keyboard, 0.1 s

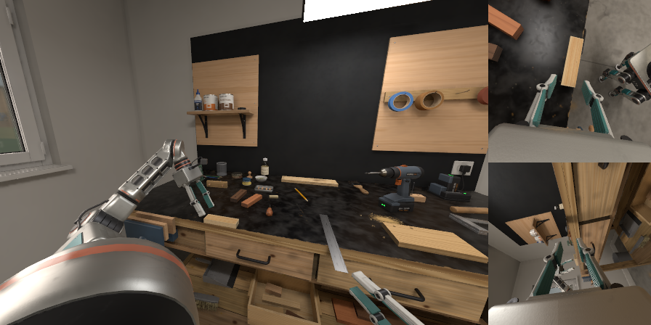R 279 372 318, -26 0 97, 0 100 0, 35. L -156 313 609, 46 88 -14, -29 0 -96, 61. Camera 372, 0 20 98, 100 0 0

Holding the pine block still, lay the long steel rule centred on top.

L> d3 f7 s1
